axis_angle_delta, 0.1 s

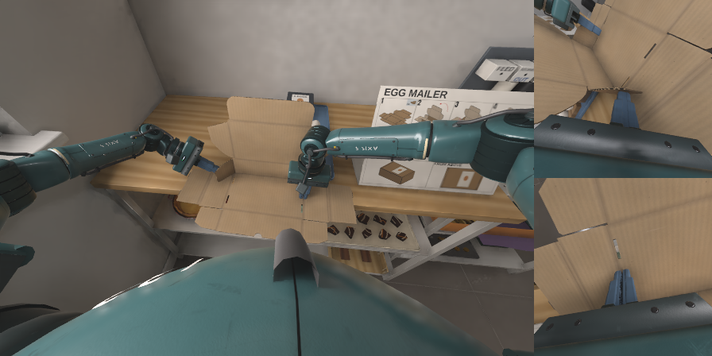R 467 -70 855, 0 0 -100, 6 100 0, 2. L 516 217 884, 5 -80 -60, -35 55 -76, 0. Base. Head 6 50. Camera 101 8 1356, 64 7 -76, 10 -99 0

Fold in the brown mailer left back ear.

right position: -0.1 -0.1 -2.0; rotation: 0.02 1.00 0.04 2.9; gripper: 0.0
left position: -1.6 -2.0 -0.2; rotation: 0.48 -0.84 -0.26 12.6
base: 0.0 0.0 0.0
